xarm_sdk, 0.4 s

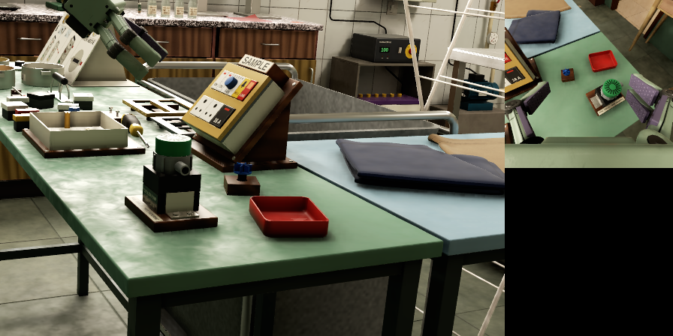R 723 -84 1009, 67 -37 -64, -48 -88 0, 120. Base. Camera 317 -1175 1167, 45 86 -25, 89 -45 8
arm.set_servo_cartesian([723.0, -84.5, 1009.3, -180.0, -50.2, -28.7])
arm.set_gripper_position(850)
base.move(0.0, 0.0, 0.0)

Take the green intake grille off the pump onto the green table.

arm.set_servo_cartesian([719.0, -134.5, 985.4, -180.3, -52.2, -33.3])
arm.set_gripper_position(566)
base.move(0.0, 0.1, 0.0)
